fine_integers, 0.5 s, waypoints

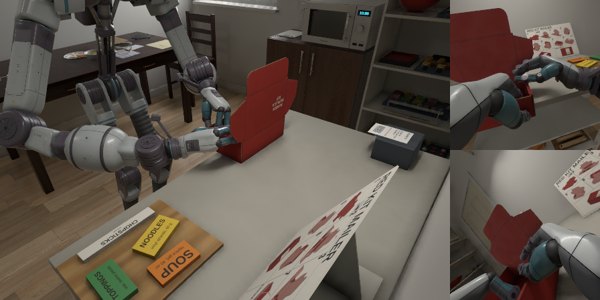R 684 -29 92, 4 99 -13, 96 0 28, 8, tips 24 44 153, 30 73 154, 5 73 154. L 596 -19 31, 18 -39 -90, -98 -5 -17, 0, tips 22 -51 152, 28 -67 155, 6 -68 154. Base. Camera 1247 -659 565, -57 61 -54, 74 67 -2
68377,-2929,9197,-11785,-15072,-13651,825,2358,4437,15273,2977,7309,15436,512,7294,15408,59612,-1930,3061,20789,-20448,6193,0,2168,-5077,15235,2792,-6744,15451,598,-6808,15411,0,0,0

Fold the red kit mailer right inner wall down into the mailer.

67868,-5083,12288,-11168,-16973,-12515,3266,1725,3129,15298,2977,8118,15435,432,8397,15389,59822,-1865,3034,20796,-20448,6167,0,2547,-8118,13842,2844,-4601,14511,683,-5563,14771,5,-2,-1
